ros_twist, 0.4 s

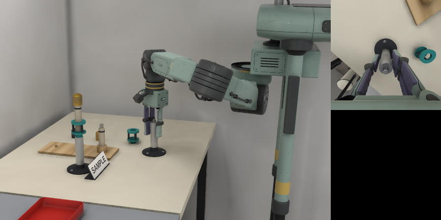R 538 44 81, 0 0 -100, 82 -58 0, 33. Base. Camera 171 1498 584, 21 -94 -28, -97 -22 1

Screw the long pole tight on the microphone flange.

twist: {linear: {x: 0.000, y: 0.000, z: -0.001}, angular: {x: 0.00, y: 0.00, z: 1.96}}
gripper: {position: 0.015}
cmd_vel: {linear: {x: 0.000, y: 0.000}, angular: {z: 0.000}}
